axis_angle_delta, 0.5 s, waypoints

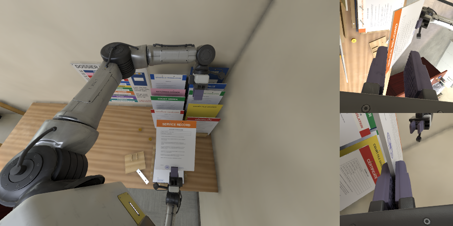R 242 39 250, 66 54 51, -40 -33 86, 4. L 536 162 514, -42 -35 -84, -65 -53 55, 25. Base. Head 42 62. Camera 208 43 951, 35 31 -88, 67 -74 0

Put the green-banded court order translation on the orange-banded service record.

right position: -8.7 -3.1 -14.2; rotation: -0.63 0.77 0.00 27.4; gripper: 0.0
left position: 10.0 5.1 -4.6; rotation: 0.63 -0.77 0.00 26.2
base: 0.0 0.0 0.0
